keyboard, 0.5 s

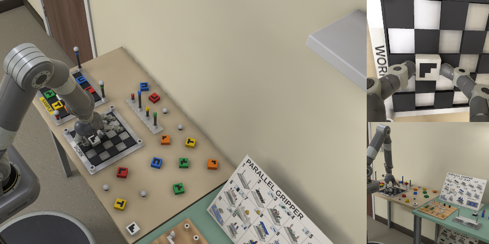R -301 1433 998, 4 99 14, 81 -11 58, 35, tips 0 -30 176, 30 116 164, 0 28 178, -30 116 164. Base. Camera 1476, 4 79 61, 100 -5 0

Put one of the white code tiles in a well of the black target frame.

> a1 f4 s3 k6 thumb 0 -3 0 middle 0 5 1
